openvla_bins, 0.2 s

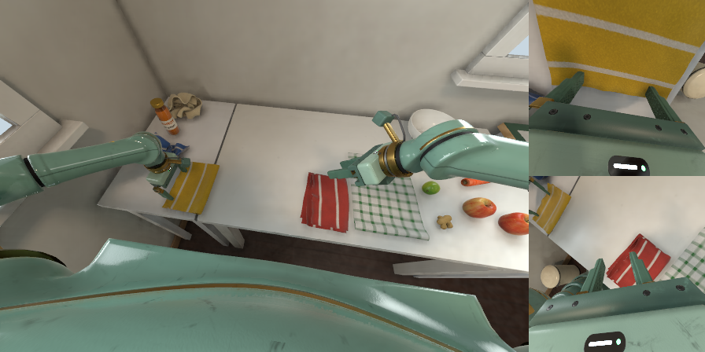R 196 -17 459, -42 10 90, 77 -48 41, 44. L -328 27 662, 0 50 87, -19 85 -49, 110. Base. Head 8 60. Camera 603, 0 -50 -87

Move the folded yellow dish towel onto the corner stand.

128 128 128 128 128 128 103 108 130 126 128 126 124 254 128 128 128 128 128
